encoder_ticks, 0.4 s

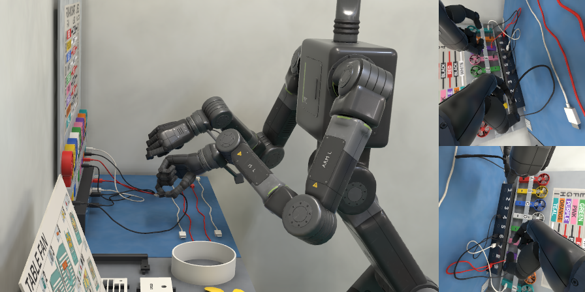R joints 15 22 -31 126 -5 -76 -27, 467 -167 140, 58 -50 -65, 66 75 1, 11, tips 17 28 106, 17 66 108, 6 44 74, -9 40 66, -21 39 60. L joints 23 19 -54 118 -12 -71 -16, 452 45 95, 66 39 -64, -51 86 0, 4, tips 19 -34 106, 18 -61 108, 6 -45 62, -10 -43 56, -22 -42 51. Torso joints 339. Base. Camera 546 1599 601, -15 -96 -23, -99 14 6
2214,2301,1698,3487,1987,1189,1743,11,17,28,106,17,66,108,6,44,74,-9,40,66,-21,39,60,2305,2265,1438,3385,1910,1235,1870,4,19,-34,106,18,-61,108,6,-45,62,-10,-43,56,-22,-42,51,339,0,0,2048

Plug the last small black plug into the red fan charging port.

2165,2349,1768,3516,1970,1170,1781,12,17,28,106,17,66,108,6,43,74,-9,40,66,-21,39,60,2441,2294,1407,3250,2176,1444,1720,0,20,-55,93,22,-42,94,6,-45,62,-10,-43,56,-21,-42,51,339,0,0,2048
